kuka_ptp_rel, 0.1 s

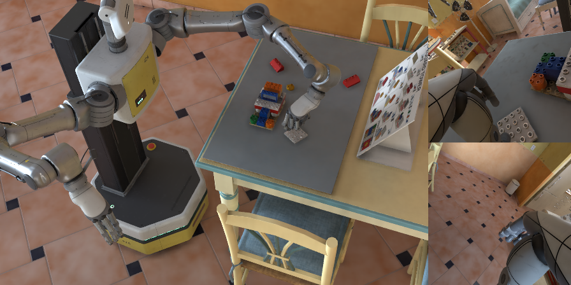R joints 82 134 -70 101 -76 70 -165, 371 -622 284, 0 0 -100, 90 -43 0, 104, tips 9 -10 133, 25 112 135, 7 113 135, -11 113 131. L joints 94 37 -85 56 142 -84 -87, 703 93 66, -2 -2 -100, 52 86 -3, 30, tips 14 -19 125, 17 -83 127, 7 -47 79, -11 -43 71. Torso joints 555. Base. Camera 1070 -1174 1608, -31 55 -78, 91 41 -7

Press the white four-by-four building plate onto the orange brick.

L: GRIP(23.4)
L: SET_thumb({thumb_x 0.1, thumb_y -4.4, thumb_z -0.9})
L: SET_index({index_x 0.6, index_y 4.6, index_z -1.3})
L: SET_middle({middle_x 0.0, middle_y 0.1, middle_z -2.9})
L: SET_ring({ring_x -0.1, ring_y 0.0, ring_z -2.3})
